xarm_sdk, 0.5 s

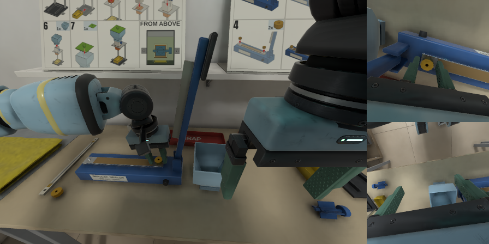R 346 -120 988, 0 0 -100, 0 100 0, 110. L 526 84 830, 1 -13 -99, 5 99 -13, 36. Base. Camera 255 0 1152, 84 0 -54, 0 -100 0
right.set_servo_cartesian([345.5, -119.6, 988.0, -180.0, 0.0, -180.0])
right.set_gripper_position(850)
left.set_servo_cartesian([525.7, 83.8, 829.6, -172.7, 0.8, 177.5])
left.set_gripper_position(275)
base.move(0.0, 0.0, 0.0)

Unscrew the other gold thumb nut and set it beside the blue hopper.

right.set_servo_cartesian([345.5, -119.6, 987.9, -180.0, 0.0, -180.0])
left.set_servo_cartesian([525.6, 84.0, 829.3, -176.7, 6.8, 117.3])
